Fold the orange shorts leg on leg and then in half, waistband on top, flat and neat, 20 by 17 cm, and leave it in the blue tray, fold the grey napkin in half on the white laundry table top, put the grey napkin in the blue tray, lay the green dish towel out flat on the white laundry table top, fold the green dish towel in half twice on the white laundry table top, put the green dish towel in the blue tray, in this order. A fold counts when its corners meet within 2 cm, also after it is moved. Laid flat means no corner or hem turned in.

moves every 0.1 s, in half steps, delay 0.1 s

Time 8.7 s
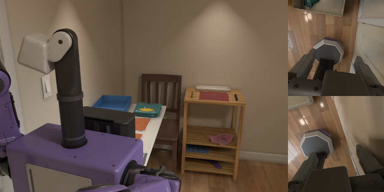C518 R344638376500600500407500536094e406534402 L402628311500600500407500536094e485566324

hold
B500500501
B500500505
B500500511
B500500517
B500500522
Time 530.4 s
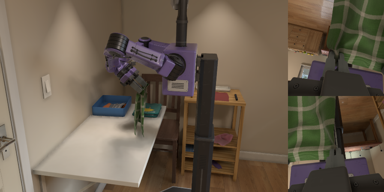C518 R503607648573567486515504599003e501553728 L496607614573567486515504599010e471533548

hold
hold
hold
hold
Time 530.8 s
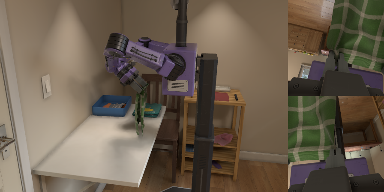C518 R502607648573567486515504599003e501553728 L496607614573567486515504599010e471533548

hold
hold
hold
hold
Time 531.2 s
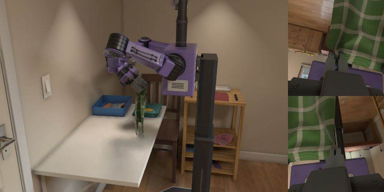C518 R502607648573567486515504599003e501553728 L496607614573567486515504599010e471533548

hold
hold
hold
hold
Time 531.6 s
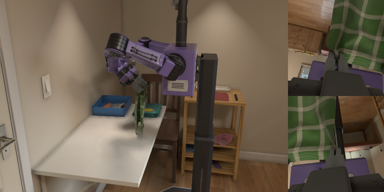C518 R502607648573567486515504599003e501553728 L496607614573567486515504599010e471533548

hold
hold
hold
hold
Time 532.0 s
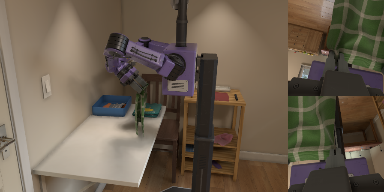C518 R502607648573567486515504599003e501553728 L496607614573567486515504599010e471533548

hold
hold
hold
hold
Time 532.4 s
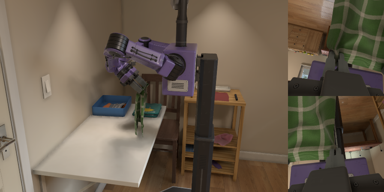C518 R502607648573567486515504599003e501553728 L496607614573567486515504599010e471533548

hold
hold
hold
hold
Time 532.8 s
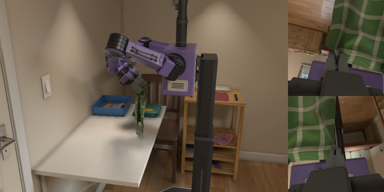C518 R502607648573567486515504599003e501553728 L496607614573567486515504599010e471533548

hold
hold
hold
hold
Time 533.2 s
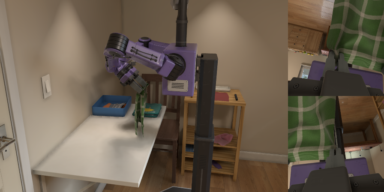C518 R502607648573567486515504599003e501553728 L496607614573567486515504599010e471533548

hold
hold
hold
hold
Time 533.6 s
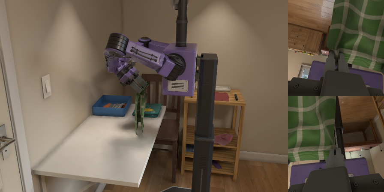C518 R502607648573567486515504599003e501553728 L496607614573567486515504599010e471533548

hold
hold
hold
hold
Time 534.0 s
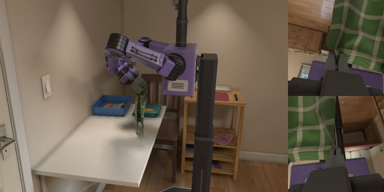C518 R502607648573567486515504599003e501553728 L496607614573567486515504599010e471533548

hold
hold
R522496495 L522494495
R545492492501498502500 L545490492499500503500
R566488488e510496515 L565486486
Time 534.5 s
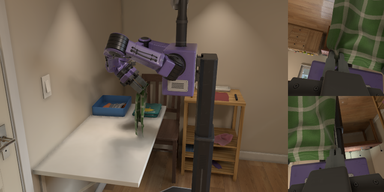C518 R503607648573567486515504599003e502553728 L497607614573567486515504599010e471533548

R572486487500500504500 L571488485500500504500
R572492487 L571492485
R568498487499500503500 L568500487501500502500
R566504488e505502504 L566504488501500502500
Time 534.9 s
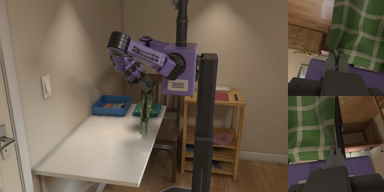C518 R514605645572568486515504599003e503552730 L508605612572568486515504599010e473531544

R560508489501500502500e504510507 L558508490501500502500
R521526498502500504500e500516504 L520524496500500504500
R476544506500500504500e496522500 L476544506500500504500
R431562516501500506500e491522491 L433562515501500506500
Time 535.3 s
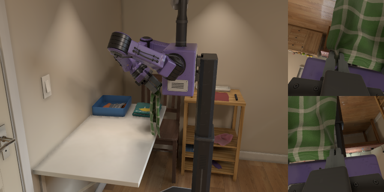C518 R524607644571569487515504599003e504553731 L518607610571569486515504599010e473531543

R407570522500500509500e488526490 L409570521502500508500e479518538
R398578522502500512500e487530489 L398578522502500512500
R399582524503500514500e485536485 L398582522503500514500
R401588523503500514500e483540480 L400588521503500514500
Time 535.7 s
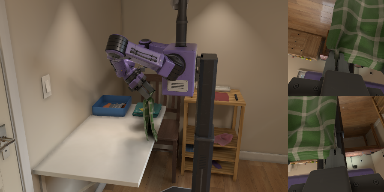C518 R511618647568572487515504599003e502558730 L505618613568572487515504599010e470535548

R399590524503500514500e481540476 L398590522503500514500
R397592523502500512500 L396592521502500512500
R395592524503500514500e483546468 L394592522503500514500
R395590524503500514500e481546465 L394590522503500514500
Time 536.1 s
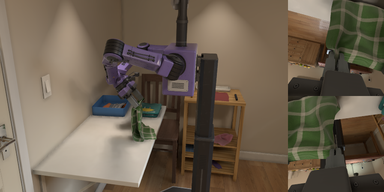C518 R494633650563577488515503599003e499564726 L488633617563577488515503599010e465542556

R397590523502500517500e486550465 L397590523502500517500
R397592523502500517500e484550456 L397590523502500517500
R397588523502500517500e483546450 L397588523504500516500
R398586525503500519500e484548448 L398588522504500516500
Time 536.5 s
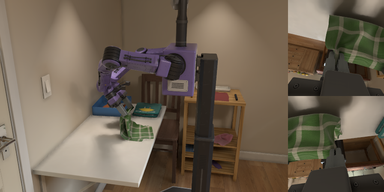C518 R476648654557582489515503599003e496573719 L470648620556582489515504599010e462551565

R399582524503500519500e486548444 L400584521505500518500
R403576522503500519500e488548439 L403576522503500519500
R406570520504500516500e490546426 L407570522504500516500
R413560519503500514500 L414558521503500514500
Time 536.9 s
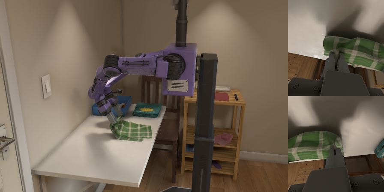C518 R459663658549587490514503599003e494581710 L453663624549587490515503599010e462563574

R423548516502498512500 L423548518502500512500
R447530510501498511500 L447530512501498511500
L473514505
hold
